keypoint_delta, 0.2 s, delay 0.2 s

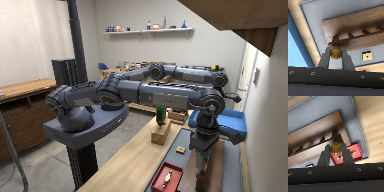R 192 389 408, 0 100 0, -74 0 -67, 25. L 351 388 686, 0 100 0, -74 0 -67, 25. Base. Camera 542, 0 33 94, 100 1 0

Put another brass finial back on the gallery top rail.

R502507499494501493506501507 L499509501506500507495500493 B500500500
